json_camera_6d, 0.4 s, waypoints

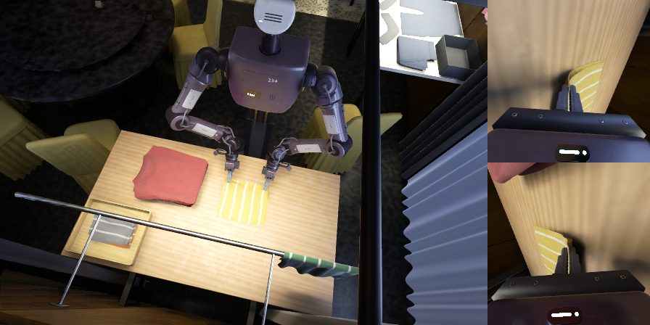R -79 97 1550, -11 93 34, 12 -33 94, 3. L 118 137 1539, -25 90 35, -12 33 -94, 3. Base. Camera 2265, 4 -45 -89
{"right": {"position": [-0.079, 0.097, 1.550], "rotation": [-0.987, -0.141, 0.079, 0.122, -0.326, 0.937], "gripper": 0.003}, "left": {"position": [0.118, 0.137, 1.539], "rotation": [0.960, 0.280, -0.024, -0.118, 0.325, -0.938], "gripper": 0.003}, "base": [0.000, 0.000, 0.000]}

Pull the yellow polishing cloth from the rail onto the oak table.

{"right": {"position": [-0.076, 0.086, 1.571], "rotation": [-0.987, -0.141, 0.080, 0.124, -0.340, 0.932], "gripper": 0.006}, "left": {"position": [0.121, 0.127, 1.560], "rotation": [0.959, 0.281, -0.023, -0.123, 0.343, -0.931], "gripper": 0.005}, "base": [0.000, 0.000, 0.000]}
